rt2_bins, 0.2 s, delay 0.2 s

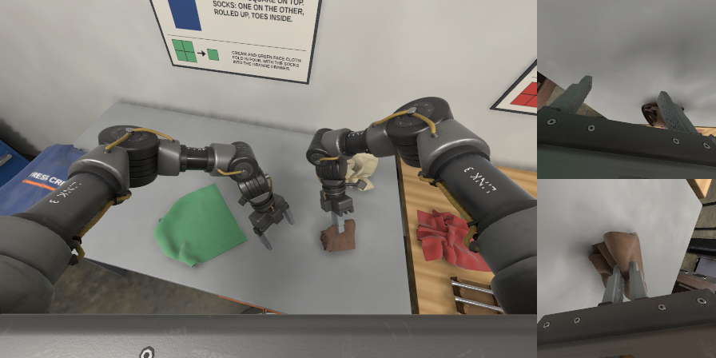R 422 -227 877, -55 -21 -81, -76 -29 59, 10. L 401 -36 878, -33 -38 -86, 74 -67 1, 100. Base. Head 0 54. Camera 123 0 1561, 58 0 -81, 0 -100 0

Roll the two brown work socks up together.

0 132 129 125 127 131 131 243 128 128 128 128 128 128 24 128 128 128 128 128
